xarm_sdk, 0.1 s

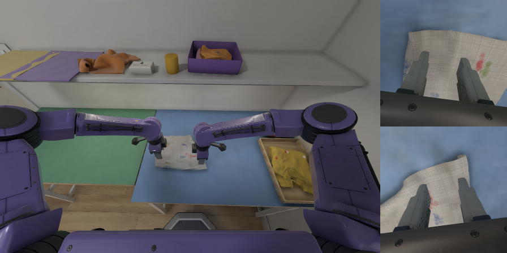R 423 -55 55, 0 0 -100, -100 0 0, 42. L 453 160 55, -1 1 -100, 100 0 -1, 42. Base. Head 0 50. Camera 127 0 661, 64 0 -77, 0 -100 0
right.set_servo_cartesian([422.8, -54.7, 55.4, 179.8, -0.1, -89.8])
right.set_gripper_position(380)
left.set_servo_cartesian([452.9, 159.5, 54.9, -179.7, -0.3, 89.9])
left.set_gripper_position(383)
base.move(0.0, 0.0, 0.0)
head.move(0.0, 50.0)

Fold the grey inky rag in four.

right.set_servo_cartesian([443.8, -44.7, 28.3, 180.0, 0.0, -89.8])
left.set_servo_cartesian([475.0, 152.6, 27.7, -179.8, -0.2, 89.9])
